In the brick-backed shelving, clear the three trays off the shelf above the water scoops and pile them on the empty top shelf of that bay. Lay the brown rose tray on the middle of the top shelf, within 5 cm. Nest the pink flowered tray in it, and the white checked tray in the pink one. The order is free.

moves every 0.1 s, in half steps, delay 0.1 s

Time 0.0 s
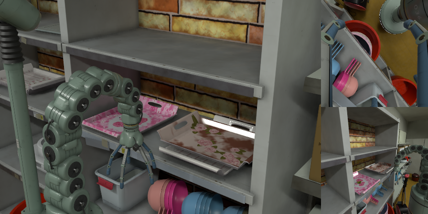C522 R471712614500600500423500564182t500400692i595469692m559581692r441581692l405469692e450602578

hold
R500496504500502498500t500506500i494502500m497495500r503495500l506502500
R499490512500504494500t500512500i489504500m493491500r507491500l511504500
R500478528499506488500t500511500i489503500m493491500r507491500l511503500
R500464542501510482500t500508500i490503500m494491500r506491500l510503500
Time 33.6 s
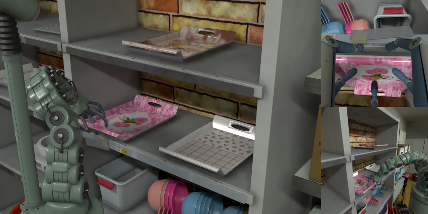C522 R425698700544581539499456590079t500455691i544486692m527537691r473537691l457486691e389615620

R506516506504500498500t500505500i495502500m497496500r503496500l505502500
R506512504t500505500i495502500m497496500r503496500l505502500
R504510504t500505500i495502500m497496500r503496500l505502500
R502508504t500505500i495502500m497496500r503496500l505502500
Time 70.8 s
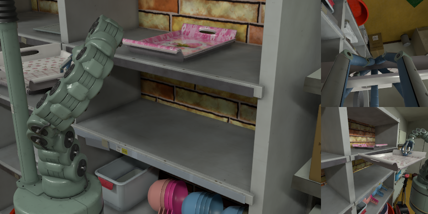C522 R414612618445568548424435505000t500491690i510497691m504506692r499501690l494498691e455573530

R502452498t501526487i459512476m484465480r523470476l540507476e516468497
R502460498t501526487i459512476m484465480r523470476l540507475e518474497
R502472498t501526487i459512476m484465480r523470476l540507475e518486497
Rt501526487i459512476m484465480r523470476l540507476e516504497
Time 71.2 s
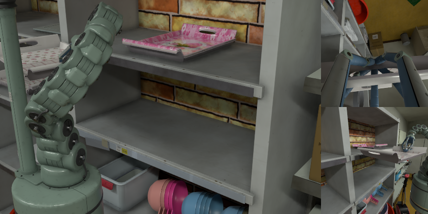C522 R414603618445568548424435505000t500491690i510497691m504506692r499501690l494498691e455563530

Rt501526487i459512476m484465480r523470476l540507476e516514497
Rt501526487i459512476m484465480r523470476l540507476e516516497
Rt501526487i459512476m484465480r523470476l540507476e516514499
Rt501526487i459512476m484465480r523470476l540507476e516516497
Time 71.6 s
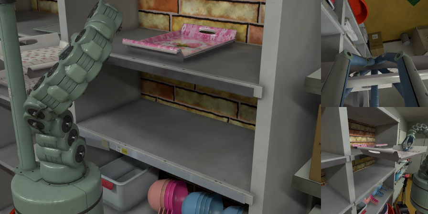C522 R414602618445568548424435505000t500491690i510497691m504506692r499501690l494498691e455562530

Rt501526487i459512476m484465480r523470476l540507476e516516497
Rt501526487i459512476m484465480r523470476l540507476e516516497
Rt501526487i459512476m484465480r523470476l540507476e516516497
R504490498513504511500t501526487i459512475m484465480r523470475l540507475e514514495
R510484499513508511500t501526487i459512475m485465480r523470475l540507475e511514489
R520474505515516511500t501526488i459512476m485465481r523470476l540507476e507508486
R531464508515524511500t501526488i459512476m485465481r523470476l540507476e499502478
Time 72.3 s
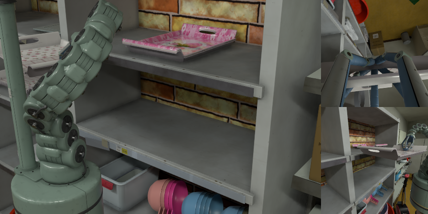C522 R415601618445567549425434506000t500491690i510497691m504506692r499501690l494498691e454562529

R543452514517530511500t501526487i459512476m485465481r523470476l540507476e491494476
R551446517517536511500t501526487i459512476m485465481r523470476l540506476e483488477
R559446523515542511500t501526487i459512476m485465481r523470476l540506476e479484481
R564448526515542509500t501526487i459512476m485465481r523470476l539506476e477480489
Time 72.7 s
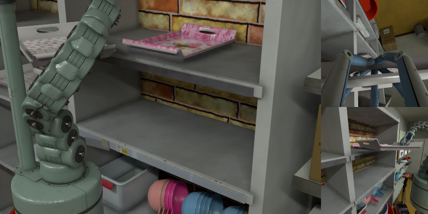C522 R423592622455565560428433518000t500491691i510497691m504506692r499501690l494498691e450558526

R566454530513542509500t501526487i459512476m485465481r523470476l539506476e480480499
R570460532512542507500t501526487i459512476m485465481r523470476l539506476e480482505
R574466538514542505500t502526487i459512476m485465481r523470475l539506476e483482511
R576470540514542505500t502526487i459512476m485465481r523470475l539506476e483484515
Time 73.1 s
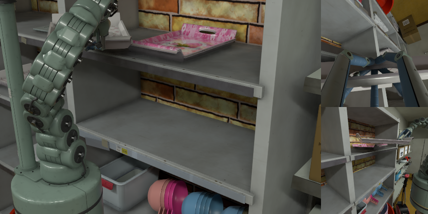C522 R438583629473566571437432539000t500491691i510497691m504506692r499501690l494498691e443551528

R574476542514540503500t502526487i459512476m486465481r523470475l539506476e485484523
R579482546512540503500t502526487i459512476m486465481r523470475l539506476e486484533
R583486551514542501500t502526487i459512476m486465481r523471475l539506476e488484539
R587490557514542499500t502526487i459512476m486465481r523471475l539506476e493486546
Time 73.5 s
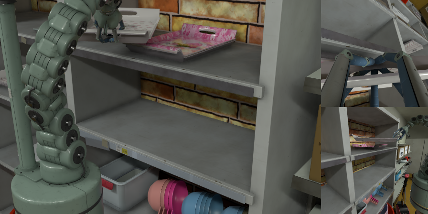C522 R452579638490566575449432553000t500491691i510497691m504506692r499501690l494498691e438545537

R587496557512540499500t502526487i459512476m486465481r523471475l539506476e495488554
R585498559510538499500t502526487i459512476m486465481r523471475l539506476e496490564
R584498561510538499500t502526487i459512476m486465481r523471475l539505476e500492570
R579496560510536497500t502526487i459512476m486465481r523471475l539505476e504496572
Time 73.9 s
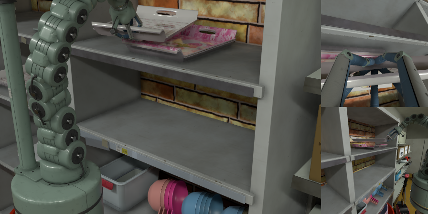C522 R473579652513568572470433568000t500491691i510497691m504506692r499501690l494498691e436541553

R569496552510530497500t502526487i459512476m486465481r523471475l539505477e506500564
R556496543510522495500t502526487i459512476m486465481r524471475l539505477e505502554
R540494530510516495500t502526487i459512476m486465481r523471475l539505477e502502532
R525494519512510493500t502526487i459512476m486465481r524471475l539505477e497500512
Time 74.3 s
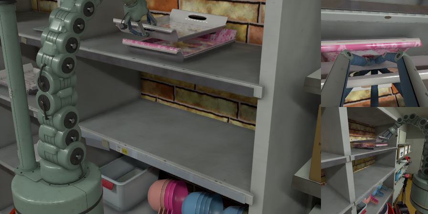C522 R489580663526571566488435575000t500491691i510497691m504506692r499501690l494498691e439541571

R510494507512506493500t502526487i459512476m486465481r524471475l539505477e492498494
Rt502526487i459512476m486465481r524471475l539505477e489500485
Rt502526487i459512476m486465481r524471475l539505477e487500481
Rt502526487i459512476m486465481r524471475l539505477e487500481
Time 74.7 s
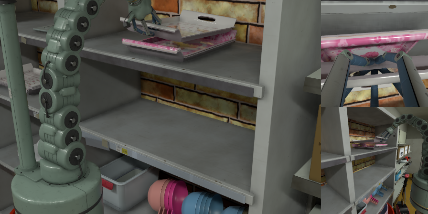C522 R492580666529572564493435576000t500491691i510497691m504506692r499501690l494498691e440541576

Rt502526487i459512476m486465481r524471475l539505477e487500481
Rt502526487i459512476m486465481r524471475l539504477
Rt502526487i459512476m486465481r524471475l539504477
Rt502526487i459512476m486465481r524471475l539504477
R500494500t502526487i459512476m486465481r524471475l539504477
R500496500510500493500t502526487i459512476m486465481r524471475l539504477
R502498500508500494500t502526487i459512476m485465481r524471475l539504477
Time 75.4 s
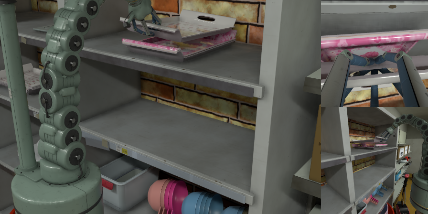C522 R492580666529571564492435576000t500491691i510497691m504506692r499501690l494498691e440541576

R502502500506500496500t502526487i459512476m485465481r524471475l539504477
R502502502506498496500t502526487i459512476m485465481r524471475l539504477
R504504504504498498500t502525487i459512476m485465481r524471475l539504477
R504502506504500498500t502526487i459512476m485465481r524471475l539504477
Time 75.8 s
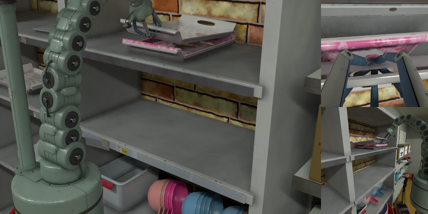C522 R493582666526574562493437578000t500491691i510497691m504506692r499501690l494498691e442542578

R504506504504500498500t502525487i459512476m485465481r524471475l539503477
R502506502504500498500t502525487i459512476m485465481r524471475l539503477
R502504502504500498500t502525488i459512476m485465481r524471475l539503477
R502504504504500498500t502525488i459511476m485465481r524471475l539503477
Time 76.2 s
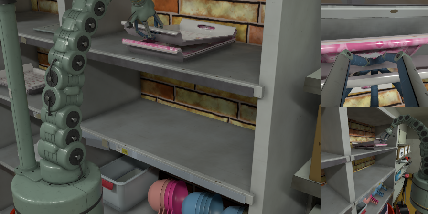C522 R494584667524577559495440580000t500491690i510497691m504506692r499501690l494498691e445543581

R502504502504500500500t502525488i459511476m485466481r524471475l539503477
R500502498504500500500t502525488i459511476m485466480r525471474l539503477
Rt502525488i459511476m485466480r525471474l539503477
R498498498t502524488i459511476m485466480r525471474l539503477
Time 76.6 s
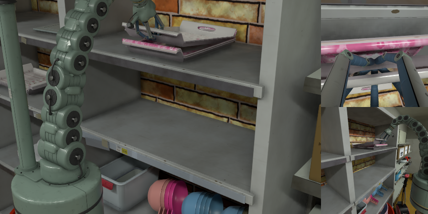C522 R494585667523578558495441581000t500491690i509497691m504506692r499501690l494498691e447543583

Rt502524488i459511476m485466481r525471474l539503477
Rt502524488i459511476m485466481r525471474l539503477
Rt502524488i459511476m485466480r525470474l539503477
Rt502523489i461511478m483469482r524472476l536506479
R500498500496500492500t501511495i480505491m493484493r512486490l519502491
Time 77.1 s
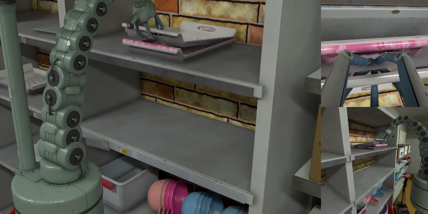C522 R494586667523578558495441581000t500491690i509497691m504506692r499501690l494498691e446543583

R500494500t500499500i500500501m500500501r500500501l500500501
R498490500498500496500i501500500m500501500r499501500l499500500
R500484494t500499499i502499499m501501499l499500499
R500484498502500498500t500500499i501500499m500500499r499502500l500500499
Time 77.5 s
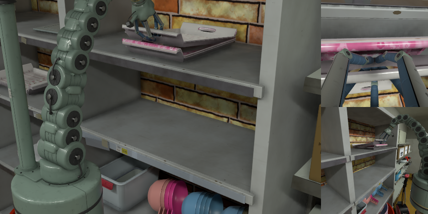C522 R494585667525580555493445583005t500486692i513496693m506508694r499502691l490497692e446543586

R500484504500500498500t500501499i500500499m501501499r498503500l499500499
R500486502498502498500t500495499i506498499m506508499r491512500l492497499
R500490500t500488499i513496499m508512499r488517501l487496500
R498496498496502498500t500482498i517495499m510514499r487518501l483495500
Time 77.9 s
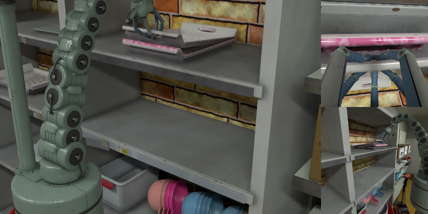C522 R494582667527579555493445583021t500478692i517494691m510513692r493510690l485495691e446543587

R498498496496504496500t500480498i516495501m510514500r488516501l483494501
R496500496496504496500t500478498i518494500m510514500r489515500l483495500
R492498494496504496500t500479498i519494499m510514500r489515500l483495500
R489500491t500483499i517495498m508511500r492511500l487496500
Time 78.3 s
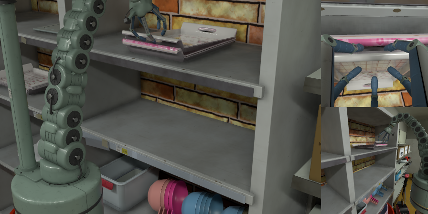C522 R494582667530580553494447584066t500454690i540487692m521529692r479529692l466489692e444543588

R489502489498502498500t500494501i509497498
R489504487t500507502i501500499r498503500
R489508487498502500500t500511502i493502501
R487508485t500509501i491503501
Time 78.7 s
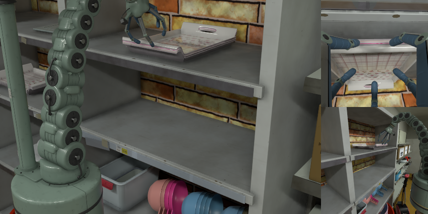C522 R491582664532580551494448585090t500444691i556482690m529540692r471540692l453485692e440542586

R487508483
R483506479498500500500
R476502473
R468500460
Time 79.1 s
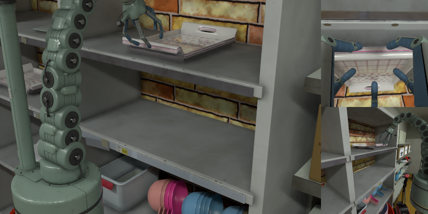C522 R488584660533580550495449586086t500450691i548485691m529540692r471540692l453485692e436541582

R457506446498498504500
R450512437496498506500
R446518433496498506500
R444520431496498508500
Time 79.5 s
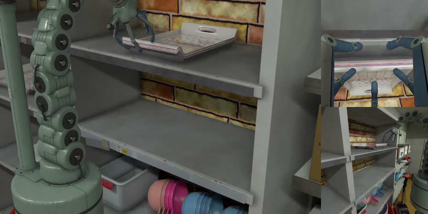C522 R479586649530581550495449586087t500450691i547485691m529540692r471540692l453485692e428539571

R444520429494498508500
R455516442494498508500
R466514460
R481506477
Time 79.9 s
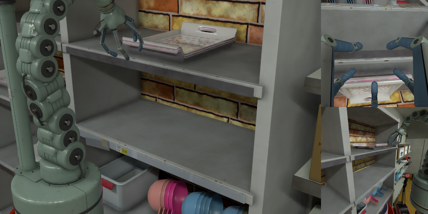C522 R468590635526583549496451587087t500450691i547485691m529540692r471540692l453485692e420539557

hold
hold
R500502502
hold
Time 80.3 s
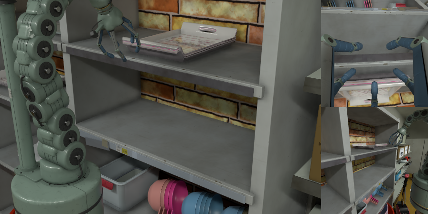C522 R466590634525584548496451587087t500450691i547485691m529540692r471540692l453485692e418540555

hold
hold
hold
hold
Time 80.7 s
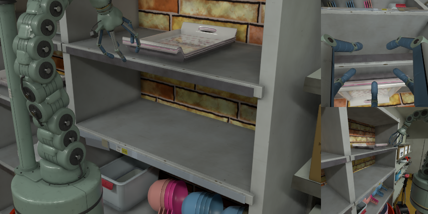C522 R466590634525584548496451587087t500450691i547485691m529540692r471540692l453485692e418540555

hold
hold
hold
hold
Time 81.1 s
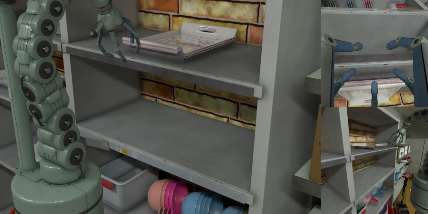C522 R466590633525584548496451587087t500450691i547485691m529540692r471540692l453485692e418540555

hold
hold
hold
hold
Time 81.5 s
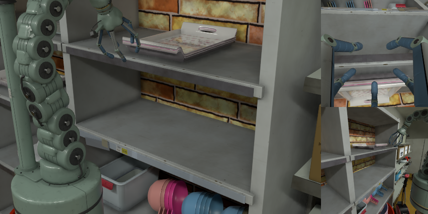C522 R466590633525584548496451587087t500450691i547485691m529540692r471540692l453485692e418540555

done
